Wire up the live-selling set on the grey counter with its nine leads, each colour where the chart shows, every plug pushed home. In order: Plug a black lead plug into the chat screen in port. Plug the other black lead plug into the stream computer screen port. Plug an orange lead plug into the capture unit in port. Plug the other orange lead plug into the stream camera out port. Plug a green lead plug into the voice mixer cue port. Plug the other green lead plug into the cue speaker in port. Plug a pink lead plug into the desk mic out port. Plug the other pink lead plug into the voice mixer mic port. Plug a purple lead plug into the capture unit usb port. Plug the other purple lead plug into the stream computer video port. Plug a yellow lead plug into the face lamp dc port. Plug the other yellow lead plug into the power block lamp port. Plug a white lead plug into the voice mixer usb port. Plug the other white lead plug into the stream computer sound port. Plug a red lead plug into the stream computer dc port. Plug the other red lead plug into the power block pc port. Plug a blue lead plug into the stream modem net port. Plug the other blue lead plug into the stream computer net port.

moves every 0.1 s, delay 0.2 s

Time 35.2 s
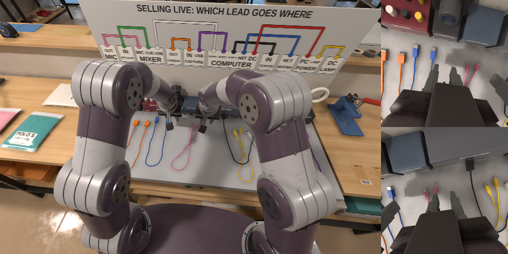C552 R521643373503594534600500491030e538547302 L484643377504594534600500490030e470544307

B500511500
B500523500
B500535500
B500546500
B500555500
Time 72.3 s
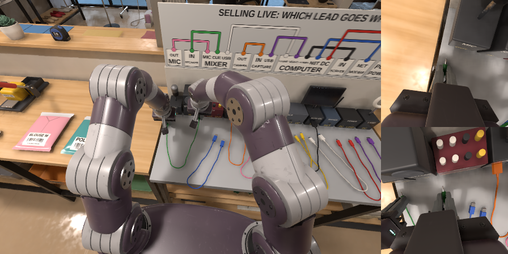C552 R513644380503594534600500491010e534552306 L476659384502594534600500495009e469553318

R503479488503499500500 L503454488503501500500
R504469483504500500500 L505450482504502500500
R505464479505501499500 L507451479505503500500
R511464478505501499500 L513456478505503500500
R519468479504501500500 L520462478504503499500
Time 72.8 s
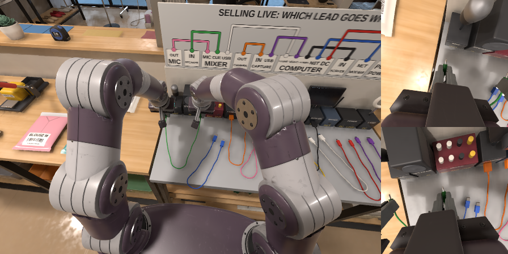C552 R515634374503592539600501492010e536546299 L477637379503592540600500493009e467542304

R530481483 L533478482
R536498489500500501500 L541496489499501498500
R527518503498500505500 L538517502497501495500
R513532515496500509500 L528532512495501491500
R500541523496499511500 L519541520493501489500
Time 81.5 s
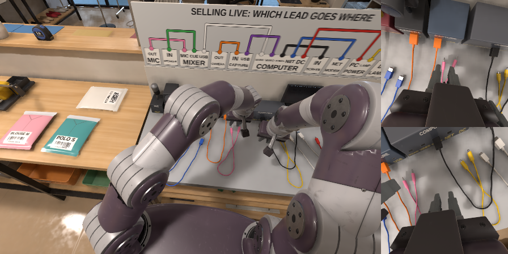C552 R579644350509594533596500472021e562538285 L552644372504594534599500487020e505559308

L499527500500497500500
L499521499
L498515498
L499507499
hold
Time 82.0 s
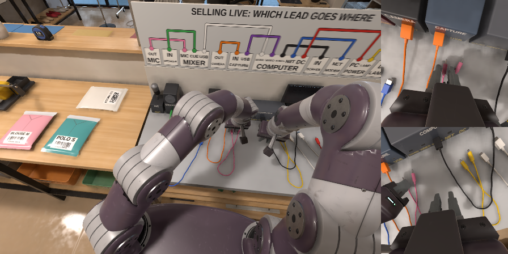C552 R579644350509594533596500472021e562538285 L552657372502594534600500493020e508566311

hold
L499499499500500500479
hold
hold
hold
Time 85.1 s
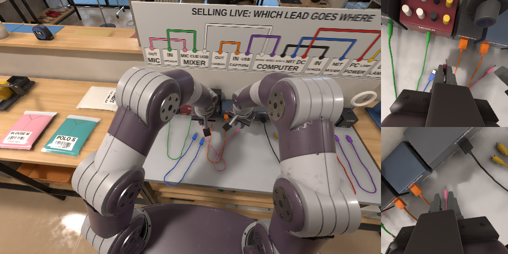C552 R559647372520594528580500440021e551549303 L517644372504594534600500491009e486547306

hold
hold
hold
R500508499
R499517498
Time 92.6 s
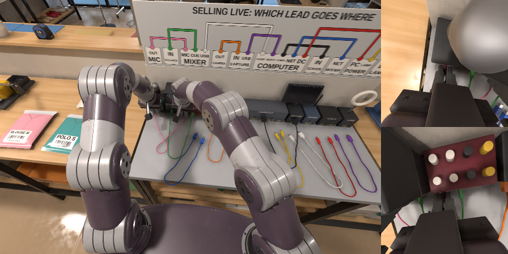C552 R495652394500594534599504491010e525571319 L462653398507594532599496490009e460556324

R502499501 L502499501
R501499498 L501499498
R501499497 L501499497
hold
hold
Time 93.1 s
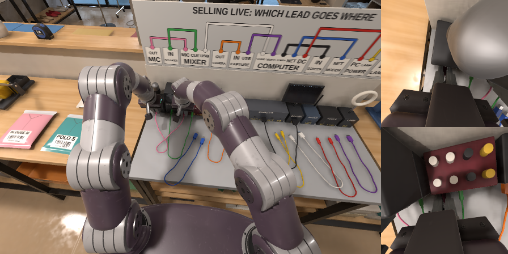C552 R495652393499594535599504491010e525570317 L462653397507594533599496490009e460556323

R502499497500500500514 L502499498500500500515
hold
L501498498
hold
hold
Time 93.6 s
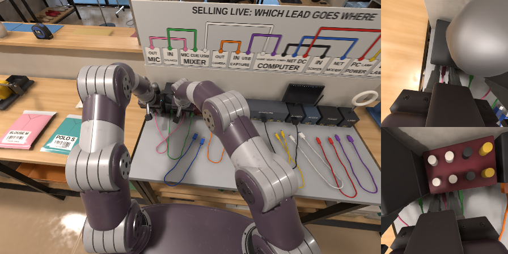C553 R495652392499594535599504491024e525569316 L462653397507594534599496490024e460555322

hold
L501499499
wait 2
R500488497 L501488496
R501477493500500500503 L501478493
R507472488 L508473490
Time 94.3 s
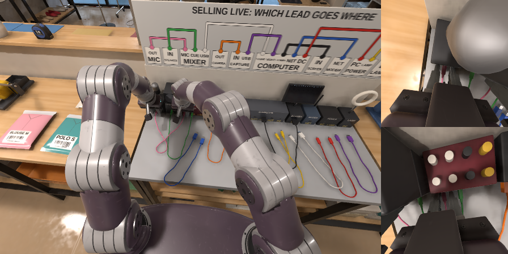C552 R495652392499594535599504491024e524569316 L461653396507594533599496490024e459555322

R516474484 L517475488500500500497
R529482481 L530484488
R539491478 L541494488
R545495476499500499500 L548500488500500501500
R546496475 L550500488
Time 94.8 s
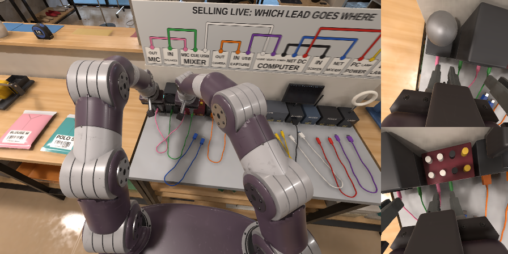C552 R502641386499594535599504491027e530558310 L468642392507594534599496490021e463548315

R547496475 L550499487
R547496475500501498500 L549500487
R547496475 L549500487500500500500
R547496475 L549500487
R547496475499500499500 L549500487500501500500
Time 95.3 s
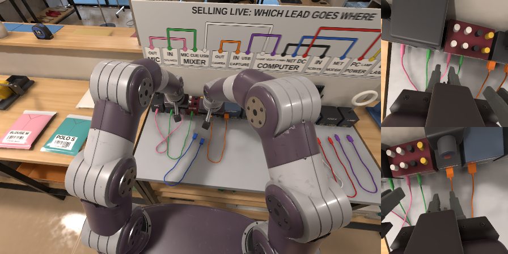C552 R526639374500594535600503491027e542546299 L494642386505594534600498491021e475548312

R547496475 L549500487
R546496476 L549500488500500500500
R546496476 L548500488500500500500
R546496475499500498500 L548501487
R544496476 L545501488500500500500
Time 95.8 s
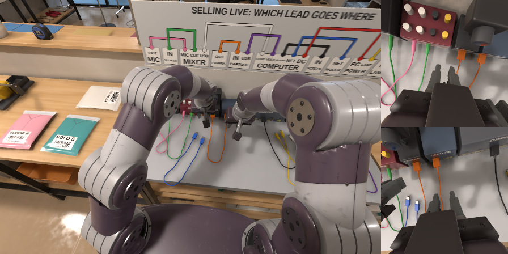C552 R550637362501594535600502491027e553539288 L520643380504594534600499491021e488551310

R536496481 L537500490
R525497487 L526499493500501500500
R513499492 L512499496
L503499499
L499499500500500499500
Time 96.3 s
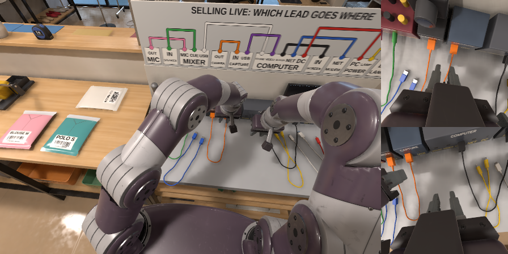C552 R570636351502594535600501491027e559536280 L541643375503594534600501491021e499556309

hold
hold
hold
R498499500 L498499499
hold
L498499500
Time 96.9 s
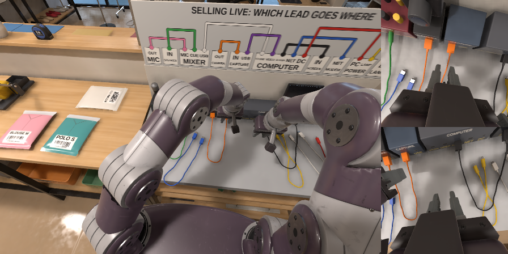C552 R572636351503594534600501491027e559536279 L542643375503594534600500490021e500557309

hold
hold
hold
B500498500
B500492500
B500484500
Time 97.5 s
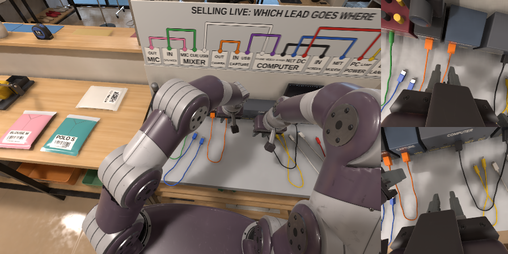C552 R571636351503594534600500491027e559536280 L542643375503594534600500490021e499556309

B500476500
B500468500
B500460500
B500454500
B500448500
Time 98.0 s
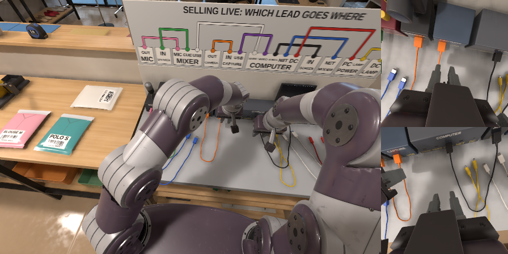C552 R572636351503594534600500491027e560536279 L542643375504594534600500490021e500556309

B500442501
B500437501
B500433500
B500430500
B500429500
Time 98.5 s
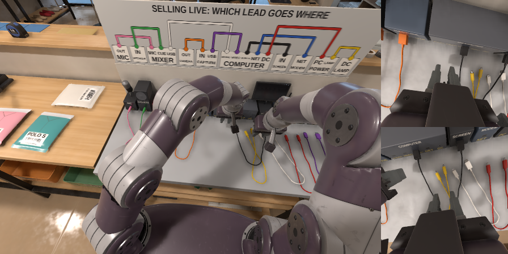C552 R572636351503594534600500491027e560536280 L542643375503594534600500490021e500556309

B500428500
B500429500
B500430501
B500432501
B500435500
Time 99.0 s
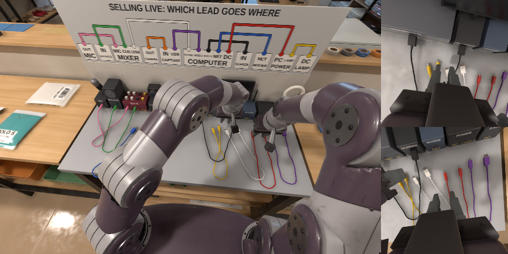C552 R571636351503594534600501491027e559536280 L542643375503594534600500490021e499556309

B500439500
B501445500
B501451500
B500457500
B500464501
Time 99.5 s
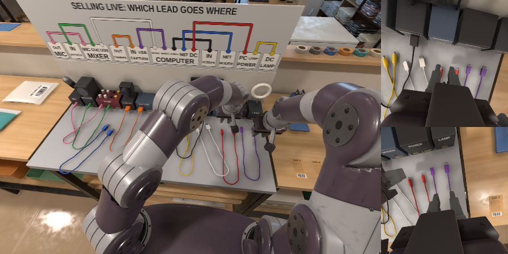C552 R571636351503594534600501491027e561536279 L542643375503594534600500490021e501556309

B500472500
B500481500
B500489500
hold
hold
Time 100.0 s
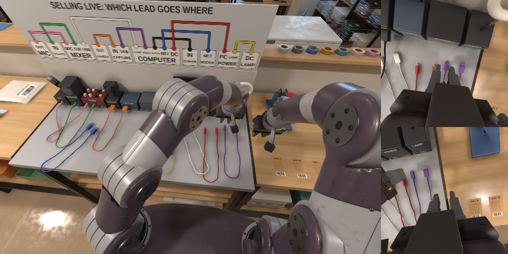C552 R571636351502594534600501491027e559536280 L541643375503594534600500490021e499556309

hold
hold
hold
L501509499
L502520499500501500500
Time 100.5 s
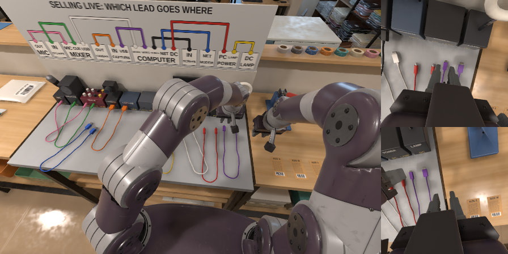C552 R572636351503594534600500491027e559536280 L542643375503594534600500490021e500556309

L502527499
L501527499
L500522498
L499514498
L499507499
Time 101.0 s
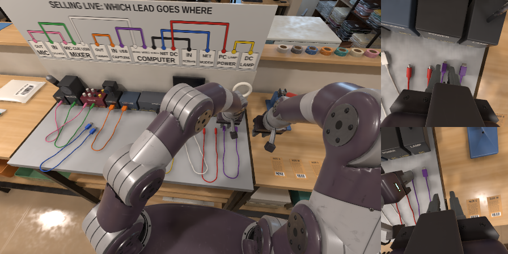C552 R571636351503594534600500491027e559536280 L543654375503594534599500489021e502562312

hold
hold
L499499499500500500479
L499499499
hold
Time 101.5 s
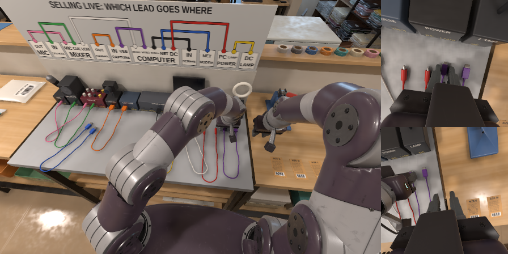C552 R571636351503594534600500491027e559536280 L543658375503594534599500489021e503564313

hold
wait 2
L499488499
R498499500 L498477499
R496501503 L494469500
R492504509 L488468501
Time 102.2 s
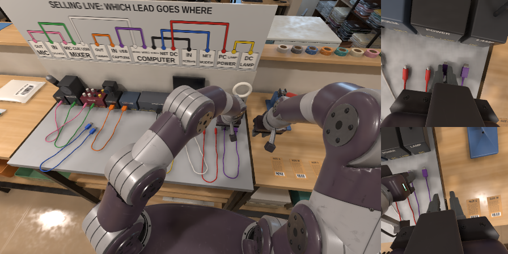C552 R571636351503594534600501491027e559536279 L543655375504594534599500489012e503563312

R485509520 L477477502
R479513530 L466489503
R476516536 L460495504
R476516536 L460497504500499500500
R480513528 L468497502
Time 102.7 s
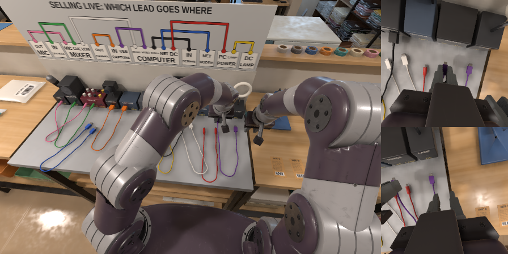C552 R566640359503594534600500491027e558540288 L534644376504594534599500489012e495554310

R486508518 L478498501
R492503510 L488498500
R497500504 L494498499
R499499501 L498499499
hold
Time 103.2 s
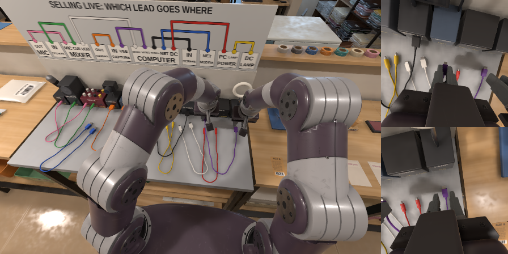C552 R557646372503594534600500491027e555547300 L520643377504594534599500490012e488550308

hold
hold
R499507499500501500500
R499515499
R499520499
R499521498501500499500
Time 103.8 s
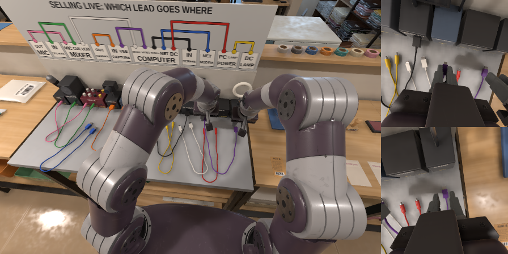C552 R557648373503594534600501490027e555547301 L520643377503594534600500490012e487550309

R499517498
R499510499
R500505499
hold
hold
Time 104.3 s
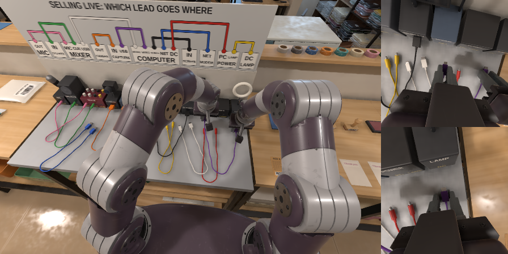C552 R557657373504594535600500490027e555552306 L520643377503594534600500490012e487550308

R499499499500500500473
hold
hold
hold
hold
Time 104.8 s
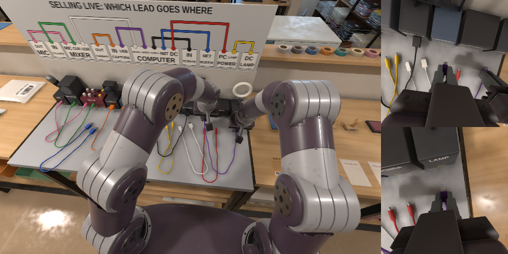C552 R557658372504594535600500490016e555552306 L520643377503594534600500490012e487550308

hold
R500487499
R499474498 L499497498
R497461494501499500500 L497487494502499500500
R495452489503499500500 L495476489504499500500
R493448484505500500500 L493465484505500500500
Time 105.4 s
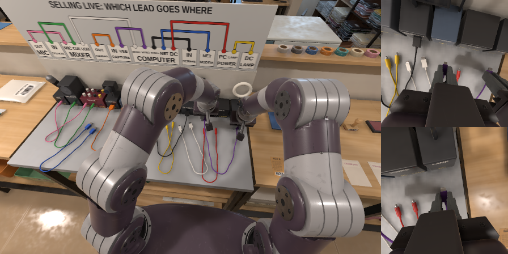C553 R557651372503594535600500490016e555549303 L519642376503594534600500490012e487549308

R491449481506500499500 L491458481506500500500
R490450481506500499500 L491455480506500499500
R490450481506500499500 L490456480506500499500
R487451482506501499500 L487456482506501500500
R481454484506501500500 L481459484506500500500
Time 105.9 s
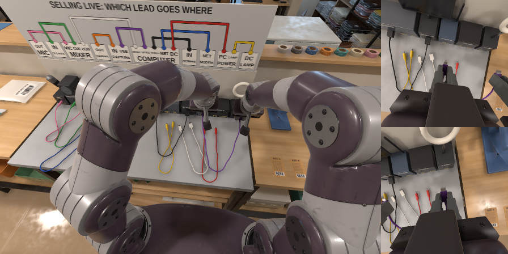C552 R553624364504589545600500491016e553536282 L516622368505590544600500491012e480539294

R468463491504500500500 L469467490505500500500
R457474498503500500500 L458477498503500500500
R449487506 L450488506
R447496510 L448496510
R446500511 L447499511
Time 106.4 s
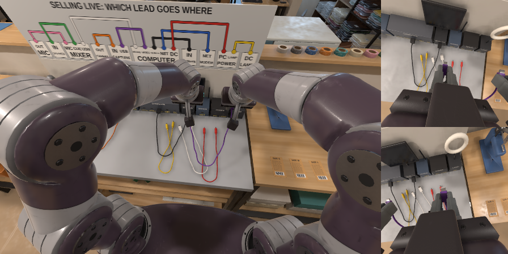C552 R538605359506585553599500489016e552532267 L501605364506585552599499489012e467532278

R449500510 L449499510
R458500508 L458499508501499501500
R470500505 L470499506
R484500503 L484499503
hold
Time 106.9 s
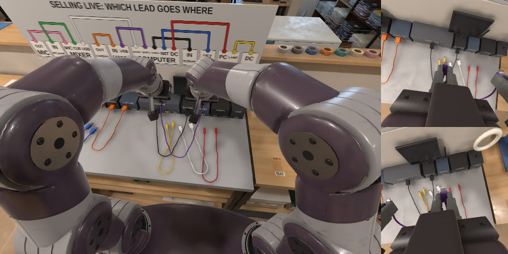C552 R513604364506585552599500489016e544534276 L476605368506585552599499490012e462531274

R500499499
hold
hold
hold
L501500499
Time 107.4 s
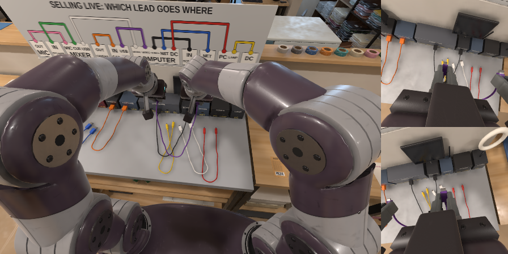C552 R510605364505585553599501490016e541535278 L474605369505585552600500490012e462531275

hold
hold
hold
hold
B500508500
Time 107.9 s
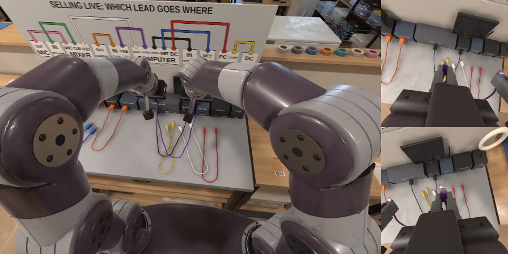C552 R510605364505585553599501490016e541535278 L474605369505585552600500490012e462531275

B500521500
B500535499
B500547499
R495499500500500499500 B500556499
B500560499
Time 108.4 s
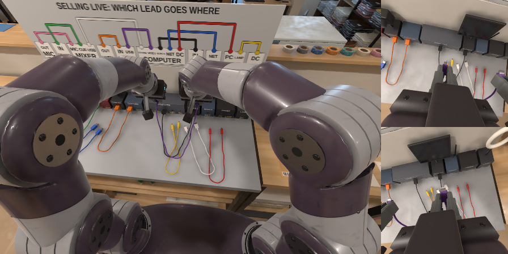C552 R509605365504585553599501490016e542535278 L473605369505585552600501490012e463531275

B500559499
B500554499
B500545499
B500533500
B500518500
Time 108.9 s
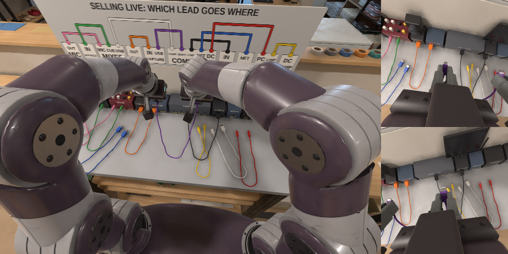C552 R510604364505585552599500490016e545535278 L474605369506585552599500490012e465531274

hold
hold
hold
hold
hold
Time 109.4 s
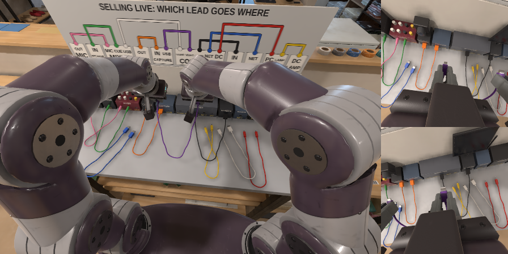C552 R510604365505585553599501490016e541535278 L474605369505585552599500490012e461531275

hold
hold
hold
hold
R500511500498500500500 L500510499498500500500
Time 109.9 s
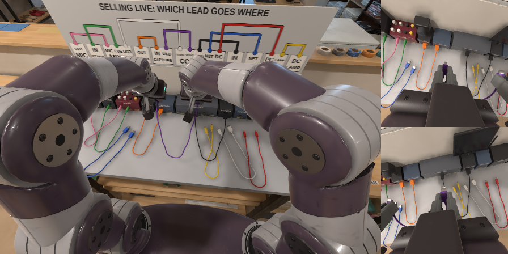C552 R510604365505585553599500490016e541535278 L474605369505585552600500490012e462531275

R500523501497499500500 L499523501496500500500
R501535507495499501500 L500535508495500501500
R502543513494499501500 L502543515494500501500
R503545517494500501500 L503546521494500501500
R503544519494500501500 L503546523494500501500
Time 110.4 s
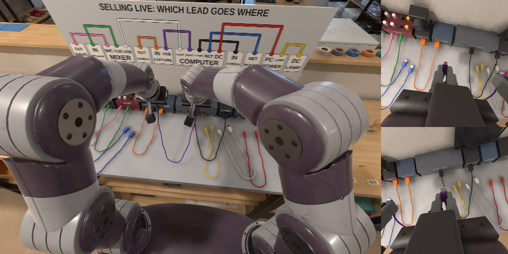C552 R510616367504588547600500491016e540538283 L474617371505588547599500490012e463532282

R503543520494500501500 L503544523494500501500
R503541519495500501500 L503543523495500500500
R502534516496500501500 L503539522496500500500
R502525514497500501500 L503534521498500500500
R502514510 L502526517499500500500
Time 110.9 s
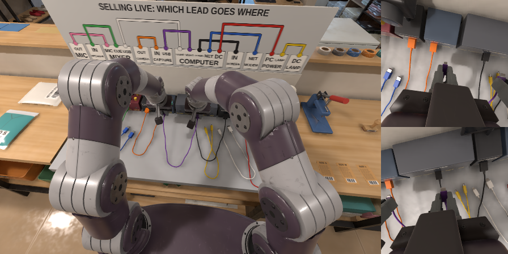C552 R511640377503593536600500490016e534549300 L475641383504594535600500490012e466543306

R501506506 L502518513
L502509507
R500499500 L501503503
hold
hold
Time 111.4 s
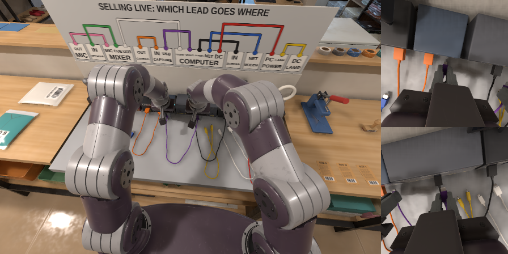C552 R512646381503594535600501490016e533555307 L476652391504594533600500490012e467553318

L501499499
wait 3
L500498504
L500498510500499501500
L501499512
L502499510501500500500
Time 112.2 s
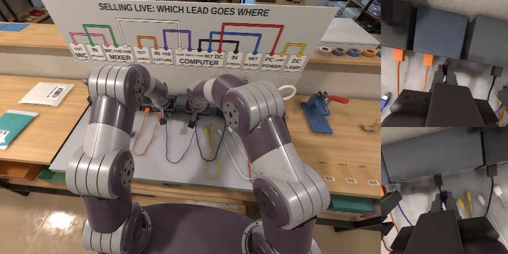C552 R512645381503594535600501490016e533555307 L476652392504594533599500490012e468553319

hold
L501499504
R501500500
hold
hold
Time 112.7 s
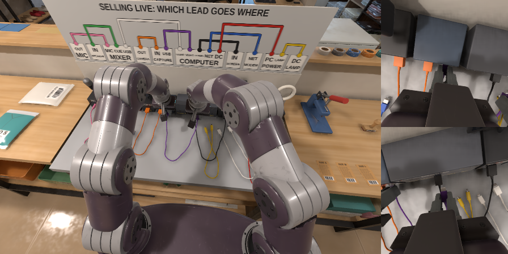C552 R512645382503594535600501490016e533555308 L476652395503594533600500491012e468555322

hold
L501499504
L501499506
L501499508
hold
L501499505
L501499501
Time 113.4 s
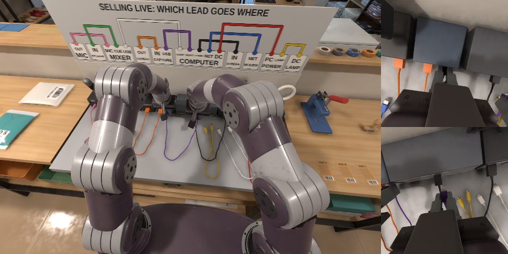C552 R512645382503594535600501490016e533555308 L476652396503595532600500491012e468556323

L500499498
L500499497
hold
hold
L500499497500500500514
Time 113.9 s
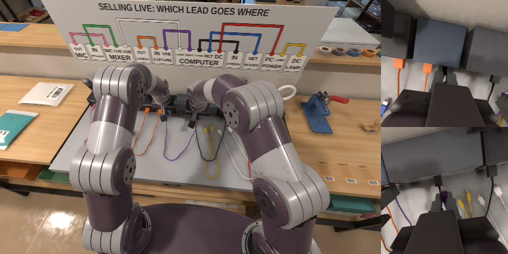C553 R512646381503594535600501490016e533555307 L476652395503594534600500491012e468555321

hold
hold
hold
hold
hold
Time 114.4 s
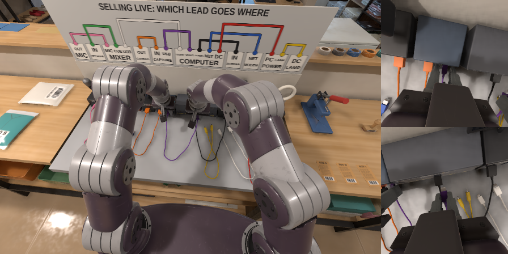C552 R512646381503594535600501490016e533555307 L476652395503594534600500491026e468555321

L501487496
R499499499 L500476492
R493500500 L495474483
R485501503 L489480473
R476504507500499499500 L483489464
R472506509 L480498461
